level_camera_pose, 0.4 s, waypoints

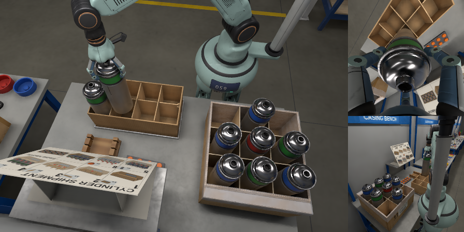R -249 650 547, 1 100 0, 11 0 -99, 90, tips 0 -55 147, 44 25 147, -47 26 147. Base. Camera 1083, 0 88 47, 100 0 0
R438663387501600500511500401090t500500500i500500500m500500500 B500500500

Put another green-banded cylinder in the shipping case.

R437663386500600500511500401075t500521497i469485493m531484493
